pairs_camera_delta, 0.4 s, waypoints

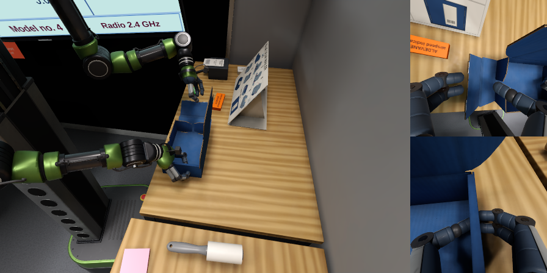R -63 140 865, 68 61 41, -19 68 -71, 4, tips 0 -15 128, 12 7 130, -12 7 130. L -26 -165 1009, 34 79 51, -16 58 -80, 46, tips 0 32 129, 12 -31 131, -12 -31 131. Base. Camera 750, 0 -68 -73

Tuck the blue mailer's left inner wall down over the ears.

R: position x=+1 y=+4 z=+3 rotation rx=-0.4 ry=+0.9 rz=-0.6 grip=-4 thumb thumb_x=+0 thumb_y=+7 thumb_z=-3 index index_x=+0 index_y=-7 index_z=-3 middle middle_x=+0 middle_y=-6 middle_z=-3 | L: position x=+8 y=-16 z=+58 rotation rx=-5.8 ry=-0.7 rz=+0.2 grip=+1 thumb thumb_x=+0 thumb_y=+0 thumb_z=+0 index index_x=+0 index_y=+0 index_z=+0 middle middle_x=+0 middle_y=+0 middle_z=+0 | base forward=+0 left=+0 turn_left=+0.0
